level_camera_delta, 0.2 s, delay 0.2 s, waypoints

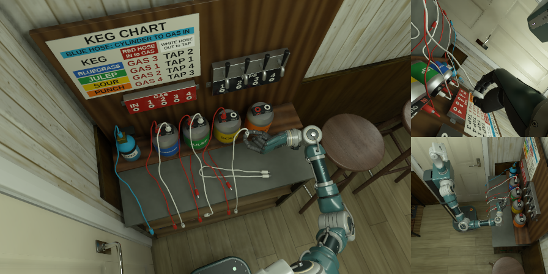R 159 953 454, -83 6 55, -55 8 -83, 11, tips 16 34 124, 23 60 125, 7 59 124, -10 43 56, -22 42 51. Base. Camera 2057, 0 91 42, 100 0 0

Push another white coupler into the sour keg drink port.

R484496549496512503489t501518493i499493498m499491496r500500500l500500500 B500500500
